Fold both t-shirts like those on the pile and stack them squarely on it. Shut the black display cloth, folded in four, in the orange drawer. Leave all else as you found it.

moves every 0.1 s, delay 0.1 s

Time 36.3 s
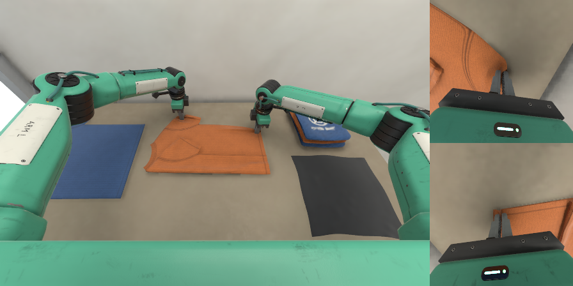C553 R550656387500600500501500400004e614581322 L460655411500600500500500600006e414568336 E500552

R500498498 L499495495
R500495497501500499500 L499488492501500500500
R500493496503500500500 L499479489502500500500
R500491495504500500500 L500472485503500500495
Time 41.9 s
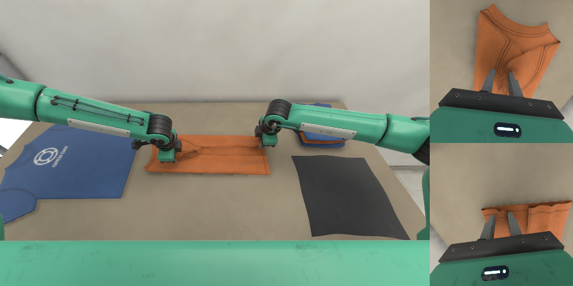C553 R550650366500598519500519402030e630579311 L461649349500598519499481598030e381551321 E500552

R500500489493500500500 L500499489493500500500
R501500489495500500500 L500500488495500500500
R500500488495500500500 L500501487495500500500
R500500487495500500500 L500501486495500500500
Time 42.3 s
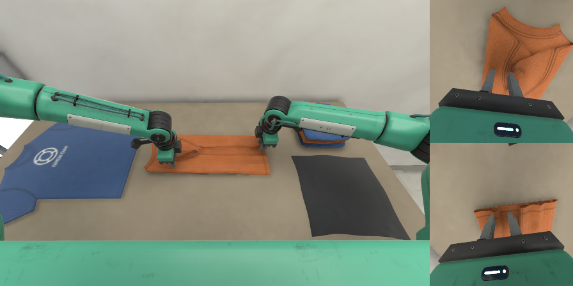C553 R550650362500600509500509400030e629578312 L461649345500600509500491600030e380551321 E500552

R500500487495500500500 L500500486496500500500
R500500487496500500500 L500500486496500500500e502499501
R500500487496500500500 L500500486496500500500
R500497488497500499500 L500498488496500500500
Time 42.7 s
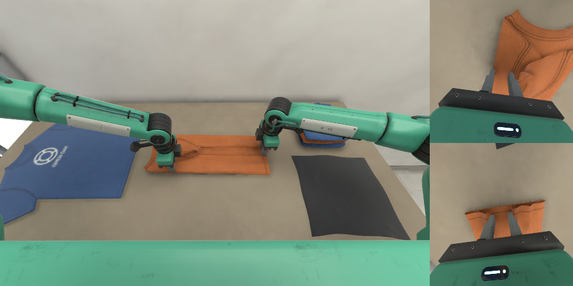C553 R550651357500600503500503400030e630579311 L461650339500600503499497600030e380551321 E500552

R498493489498500499500 L499494490
R496487490499500500500 L500489491
R495481490 L500484492
R496482492 L500485494
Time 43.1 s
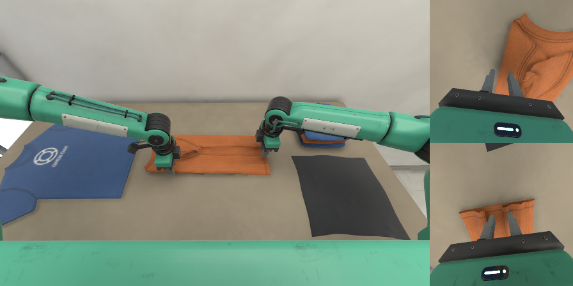C553 R549647353500600500500500400030e630578311 L461647335501600500499500600030e379550320 E500552

R498490495 L500492497
L500497498
L500499499
hold
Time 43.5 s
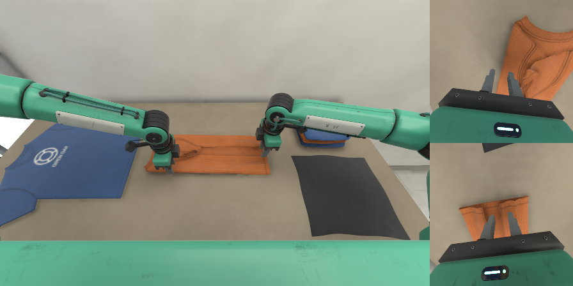C553 R548644351500600500500500400030e631576311 L461644334500600500499500600030e378548319 E500552

L499499499
R498499499 L498499499 B500498500
R496499499 L496499499 B500496500
R495500499 L495500499 B500494500
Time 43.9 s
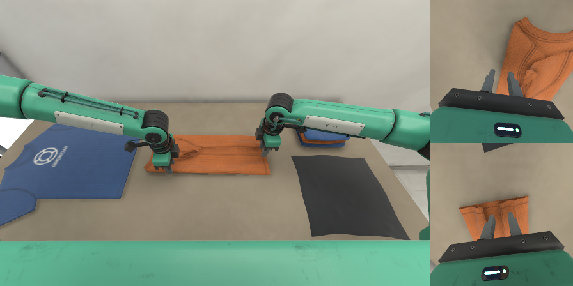C552 R548644351500600500500500400030e631576311 L461644334501600500499500600030e378548319 E500552

R493500499 L494499499 B500493500
R491499499 L491499499 B500491501
R489499499 L489499500 B500489501
R488499499 L488500500 B500488500
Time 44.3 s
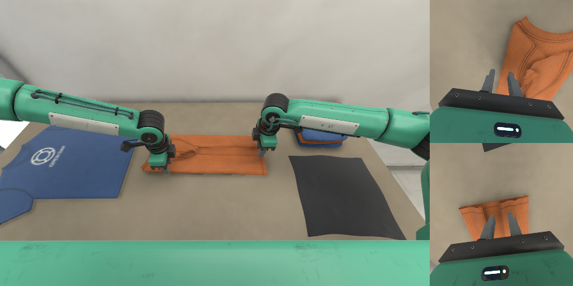C553 R545644351500600500500500400030e628577313 L457644334501600500499500600030e375548317 E500552

R488499499 L488499499 B500487500
R487499499 L486499499e492496492 B500486501
R485499499 L485499499e491497491 B500484501
R485499499 L485499500 B500484500
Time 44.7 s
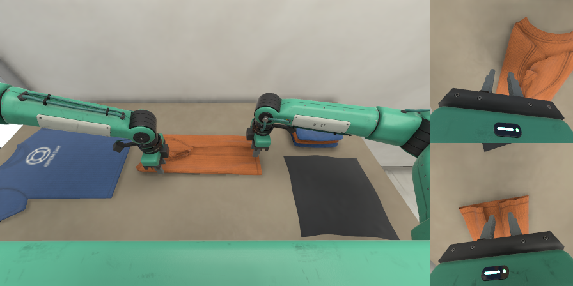C552 R539644351500600500500500400030e624577316 L452644335501600500499500600030e371548313 E500552

R485499500 L484500500 B499483500
R484499499 L484499500500501500500 B499483501
R484499499500501500500 L484499499 B500483501
R484499499e485499510 L484499499 B500484501
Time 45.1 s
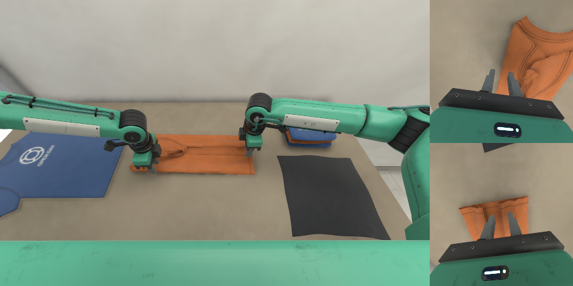C552 R533644351500600500500500400030e619578319 L445644335501600500500500600030e365548308 E500552

R484500500 L485500500 B500484500
R485499499 L486499499 B500485500
R486499498 L486499499 B500485501
R488499498 L488499499 B500486501
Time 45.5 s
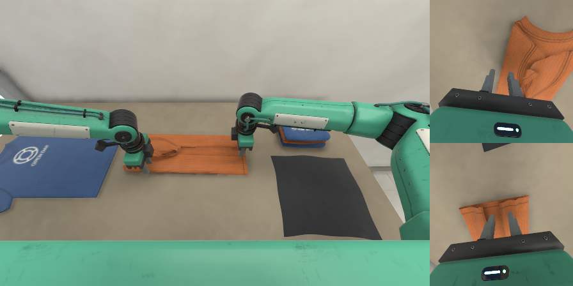C553 R526644351500600500499500400030e613578323 L438644335501600500500500600030e361548303 E500552

R489499499 L489499499 B500488500
R491499499 L491499499 B500490500
R492500499 L491500500 B500491500
R493500499 L492500500 B500492501
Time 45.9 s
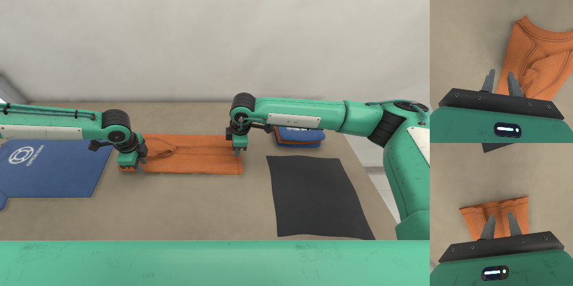C552 R522644351500600500499500400030e610579325 L434644335501600500500500600030e358549299 E500552

R495499499 L495499499 B500494500
R497499499 Le500497500
L499499499 B500498500
hold
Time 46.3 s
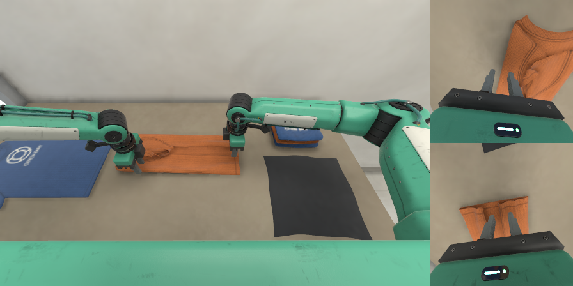C552 R519644351500600500499500400030e608579326 L432644335500600500500500600030e357549297 E500552

R500499499
hold
hold
B501503500
B505513500
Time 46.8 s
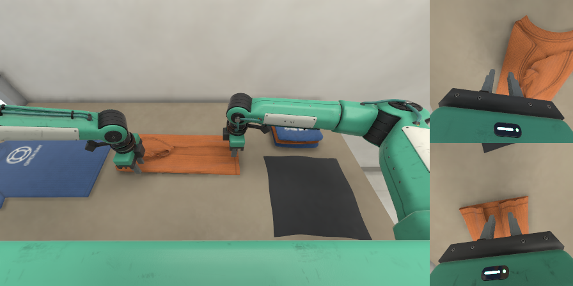C552 R520644351500600500499500400030e608579326 L432644335501600500500500600030e357548297 E500552

B511527500
B516538500
B517540501
B514534501
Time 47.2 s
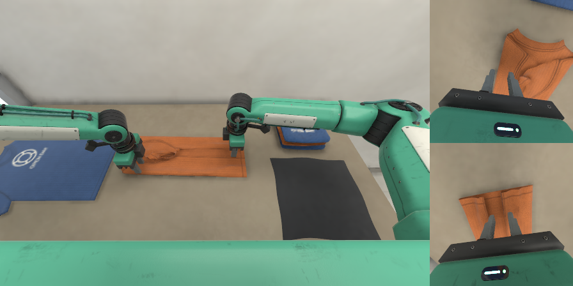C552 R519644352500600500499500400030e607579327 L431644336500600500500500600030e356548298 E500552

B508520500
hold
hold
hold
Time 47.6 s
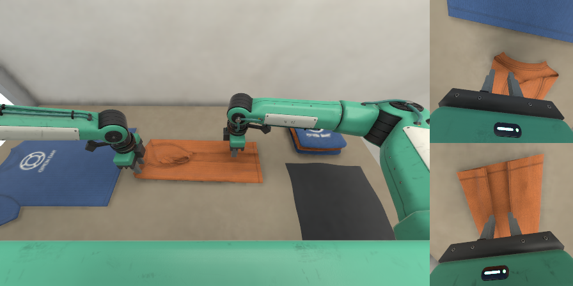C553 R521644351501600500499500400030e610579325 L433645335501600500500500600030e359548297 E500552

hold
hold
hold
hold
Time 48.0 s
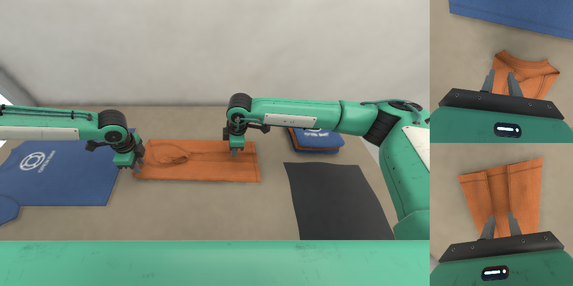C553 R520644351500600500499500400030e608579326 L432644335501600500500500600030e357548297 E500552

hold
hold
hold
R498498498500498500500 L501499501500502500500
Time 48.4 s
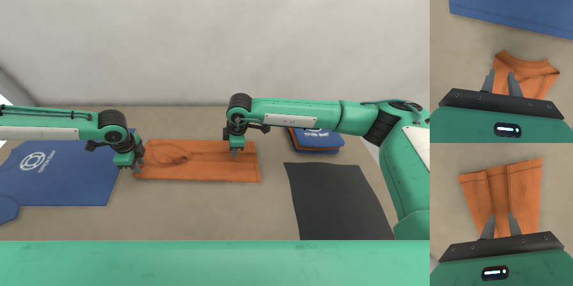C552 R519644351500600500499500400030e608579326 L432644335500600500500500600030e357548297 E500552

R495497496500497500503 L501498502500503500500e500505501
R493497495501495500500 L502497504500505500500
R491496495501494500500 L501497505500506500503
R488495494500493500500 L502497506500507500500
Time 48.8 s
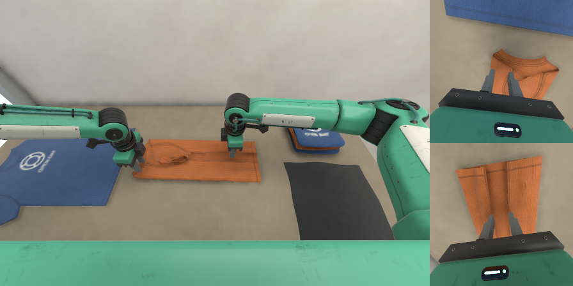C552 R517643350500600500505500400033e607579327 L432644337501600500506500600030e357549297 E500552

R486495492500491500500 L503497508500509500500
R483495491501489500500 L503497510500511500500
R479494490501487500504 L503497512500513500503
R476493490501485500500 L503497512499514500500
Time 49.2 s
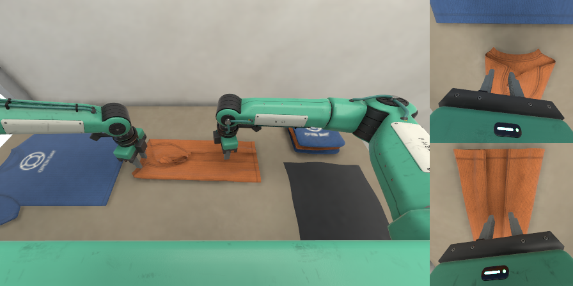C553 R510641347500600501519501402033e602578329 L433643341501600499520500598036e359549299 E500552

R474493489501484500500 L503497513499516500500
R473495489501484500500 L503497514500517500500
R473496489501484500504 L503497514500516499504
R472496490501483500500 L504498514500516499500e509497510
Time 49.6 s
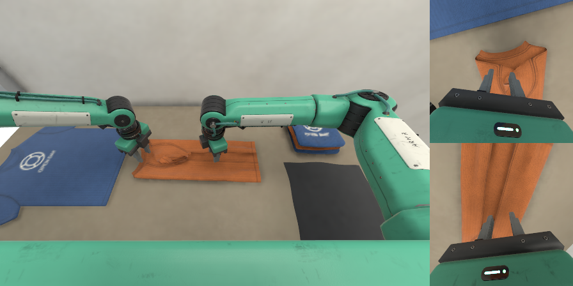C553 R501639344500600502538502408037e592577333 L434642346500600498539501592036e361548302 E500552

R471496490501483500503 L504498513500516500500
R472497491501484500500 L503498513500516500500
R472497492501484500500 L504498512499517500504
R472498493501484499500 L504499512499517500500
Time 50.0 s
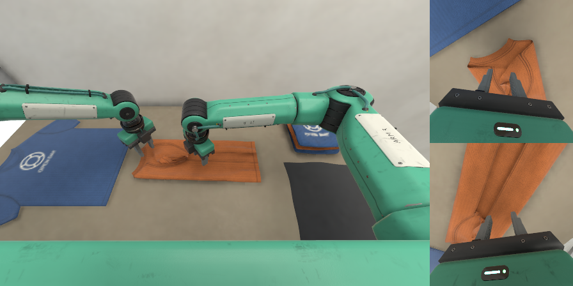C553 R487638340500600504562503421044e581576336 L435642353501600497562502578044e364548306 E500552

R471499493501483499500 L503499513500516500500
R471500493501483500500 L503499512500516499500
R471501493501484500500 L503499512500516499500
R471501494502484499500 L503501511500516499500e509501509
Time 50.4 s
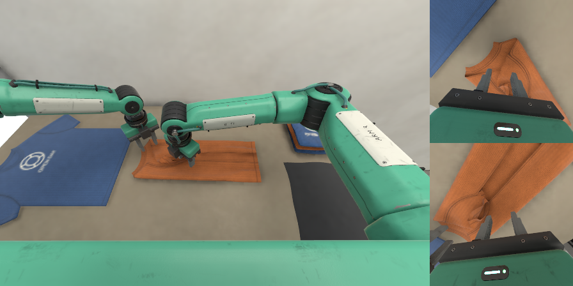C553 R474638337500600505579503439044e568575338 L436642358500600496579502561044e368548309 E500552

R470502494502483499500 L504503511500516500500
R470503494501483499500 L503503511500516500500
R470504495501484499500 L503504510500517499500
R469505496501484500500 L503505510500517499500
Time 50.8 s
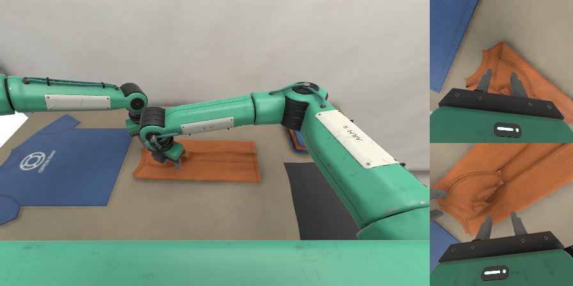C553 R462640335501600506591502460044e555575337 L437643363500600496591502541044e371549312 E500552

R469505496502484500500 L503507510500516499500
R471506497502485500500 L503507509500515499500
R473506498501486499500 L503506508500514499500
R477508499500488499500 L503505506500512500500e508503507
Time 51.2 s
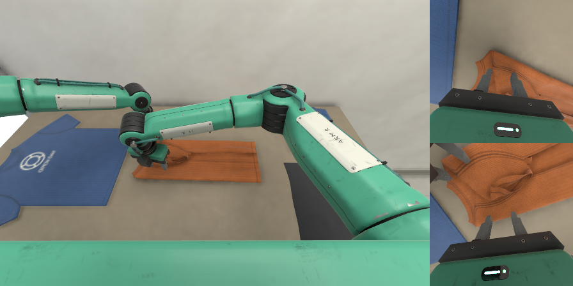C553 R449643334500600508598501481044e542575335 L438647368501600495598500518044e373552315 E500552

R480510499500490500500 L502505505500510500500e507502506
R484511499501492500500 L502503505500508500500
R488510499501494500500 L502503503500506500500
R490508499500495500500 L502502502500505500500
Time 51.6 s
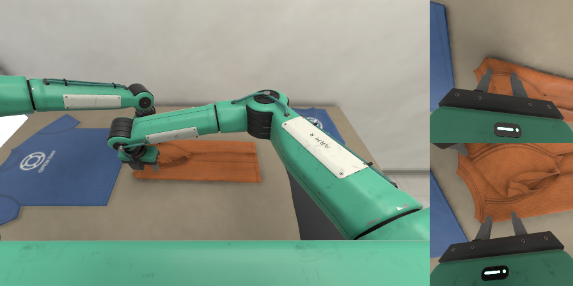C553 R440647334501600508600500495044e532577332 L439649370500600495600500505044e376553317 E500552

R492507500500496500500 L501501501500504500500
L501500501
hold
L501499499
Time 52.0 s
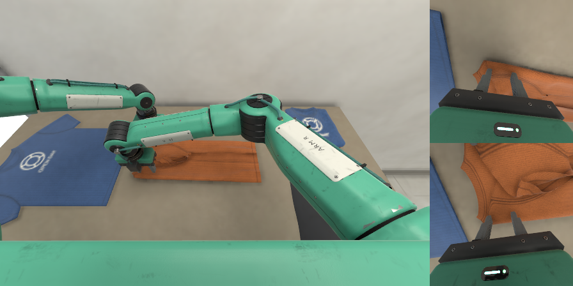C553 R438650335501600508600500500044e529578331 L439650371500600495600500500044e377554318 E500552

R501499499
hold
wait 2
R502499499 L502498499
hold
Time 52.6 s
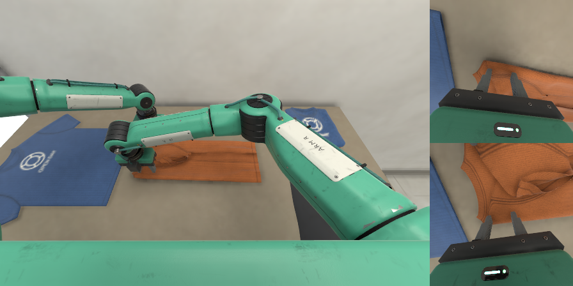C553 R438650335500600508600500500044e529578331 L439650371500600495600500500044e377554318 E500552

hold
hold
R500500499 L500500499
R500504498 L500504499
R499508497 L500508499
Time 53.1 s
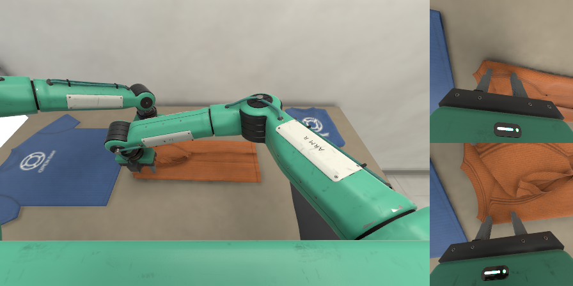C553 R438650335500600508600500499044e529579331 L439650371500600495600500500044e377554318 E500552

R499510498 L501511500
R499510498 L500510500
R499508498 L500507500
R500505498 L501504499
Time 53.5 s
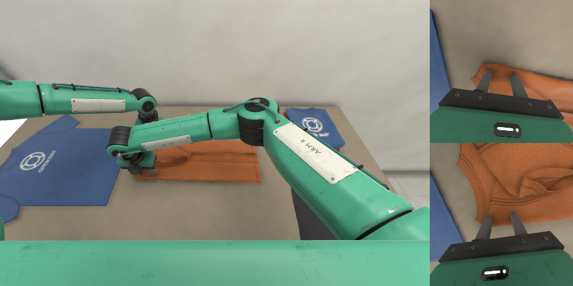C553 R437655334500600508600500499043e528581330 L439654371500600495600500500044e377556318 E500552

R500503499 L501504499
hold
L500503499
L500502499
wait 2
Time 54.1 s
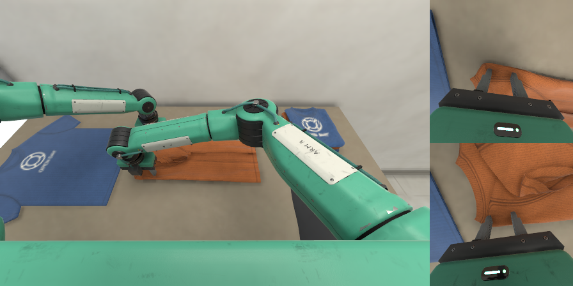C552 R436655334500600509600500500043e527581330 L439655372500600495600500500044e377557319 E500552

hold
R501502499500500500494 L501503499500500500493
R502502499 L502503499
R503502499500500500492 L502502499500500500495
R504502500 L503502499
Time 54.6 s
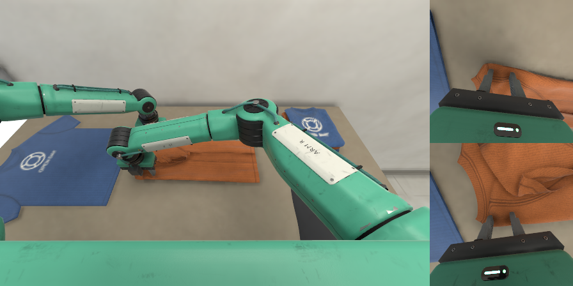C552 R437655334500600509600500500032e527581330 L439655372500600495600500500033e377557319 E500552

R505502500500500500495 L504502498500500500493
R505502499 L504502498
R505502499500500500493 L504502499499500500494
R505502500 L504502499
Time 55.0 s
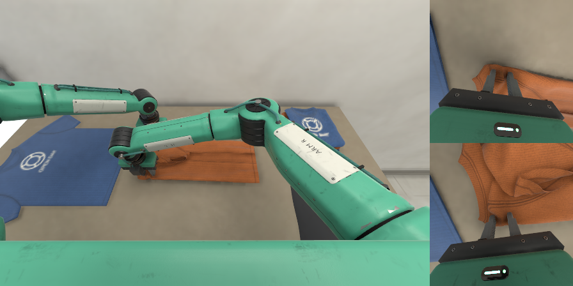C552 R438655334500600508600500500022e529581331 L440655372500600495600500500022e378557319 E500552

R505503500500500500494 L504502499500500500494
R505502500 L504503498
R505502499500500500493 L504502498500500500494
R505503499 L504502498
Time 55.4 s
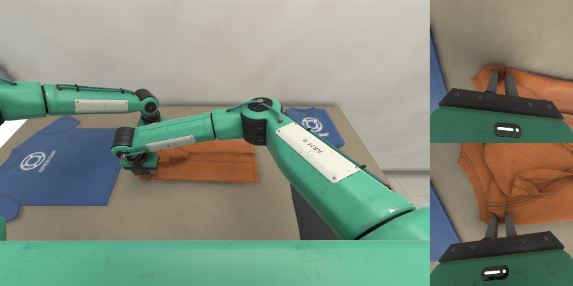C552 R439655334500600508600500500016e530581331 L441655372500600495600500500016e378557320 E500552

R505503500500500499496 L504503499500500500495
R505502500 L504502499
R505502500 L504502499
R505503499 L504502499
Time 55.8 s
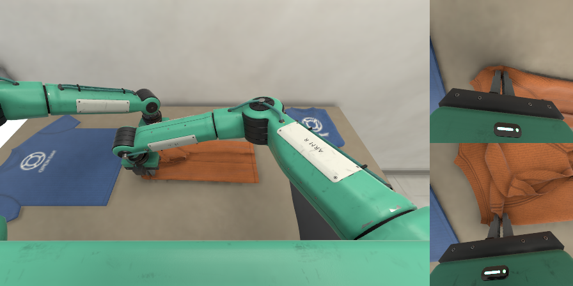C552 R440655334500600508600500500007e531581332 L443655372500600495600500500005e379558320 E500552

R505503499 L504502498
hold
R503502500
L501503499
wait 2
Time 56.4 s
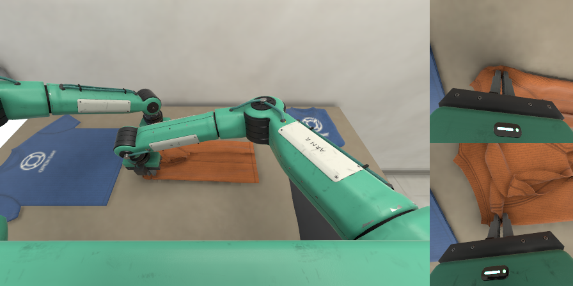C552 R441655334500600508600500500007e532581332 L444655372500600495600500500005e380558321 E500552

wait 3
L501502499
R503499499 L502498499
R504494499 L503494499
R506486499 L505486499499500501500
R508478499 L507478499
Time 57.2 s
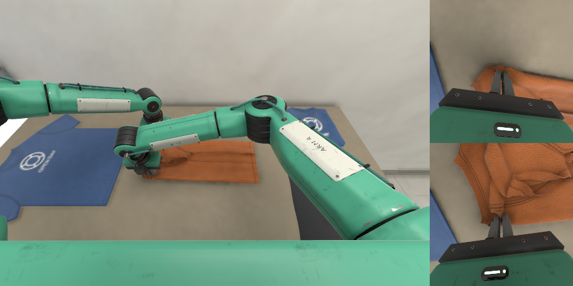C553 R442654334500600508600500500007e533580332 L444653371500600495600500500005e380557320 E500552

R512470499 L512471499
R515467498 L515467499e506485503
R518466498501501502500 L518467499500501501500e511483506
R521468498500501503500 L519468499500501503500e513484507
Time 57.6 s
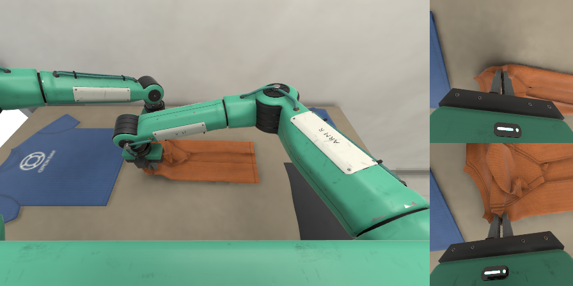C553 R447641334500600509600500500007e538574335 L449641371500600494600500500005e381552321 E500552

R524469499500500504500 L523470498500500504500e518486510
R526471499500500504500 L526472498500500505500e523485512
R529473498500500504500 L528474498500500505500e527485513
R531476498500500505500 L530477498500500505500e529486513
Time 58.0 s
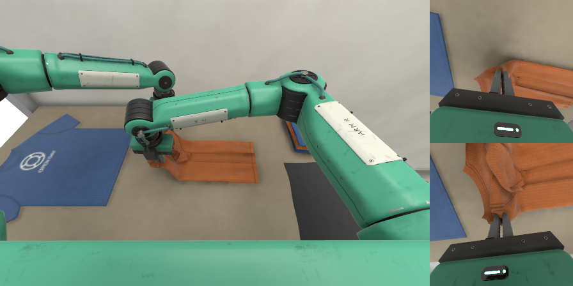C553 R457629333494599509600506499007e550568338 L458629371494600495600506499005e388545324 E500552

R532480498500500505500 L531481499500500506500
R533484498499500506500 L532484498500500506500
R534487498499500506500 L534487498500500506500
R535489499500500506500 L534488498500500506500
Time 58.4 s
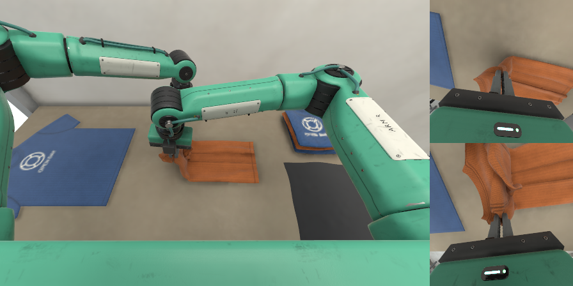C553 R470621333486599509599514499007e567565339 L471622370486599494599514499005e400539329 E500552

R531491499500500505500 L530492499500500506500e537495511
R526495498500500504500 L524494499500500505500e531496508
R518497498500500503500 L517497498500500503500e521499505
R511498498 L511499499
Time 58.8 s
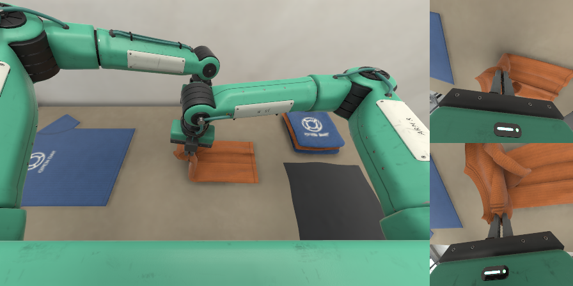C553 R481618333479597509598521499007e583565337 L482619370478597494598522499005e414537333 E500552

R505499499 L505499499
hold
hold
hold
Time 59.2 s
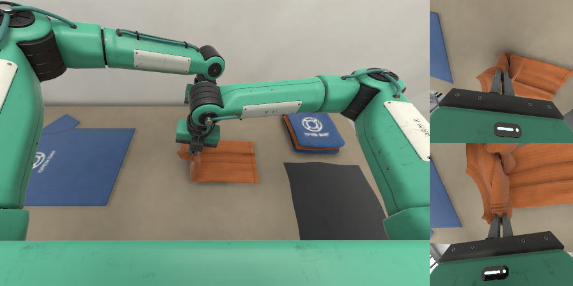C553 R484618333478597509597522499007e588565336 L485619370478597494597522499005e417537334 E500552

hold
L500499499500500501500
hold
hold
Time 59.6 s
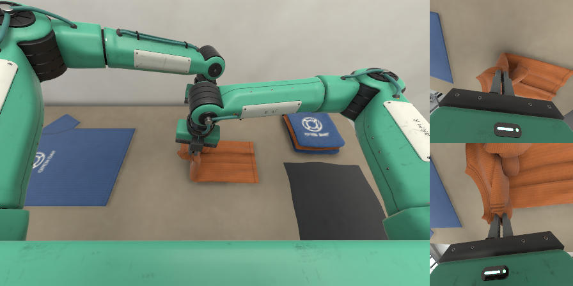C553 R484618333478597509598522499007e588565336 L485619370477597494597523499005e417537334 E500552

hold
hold
hold
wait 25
R503500498500500501500 L503500499
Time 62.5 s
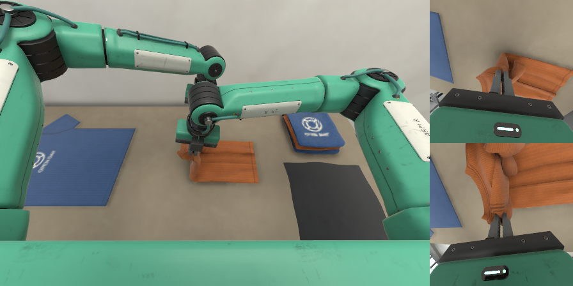C553 R484618333478597509598522499007e588565336 L485619370477597494597523499005e418537334 E500552

R507500498500500502500 L507501499501500502500
R512501498500500504500 L512501498501500503500
R515503498500500505500 L516502498500500504500
R520505498500500506500 L520504498500500506500
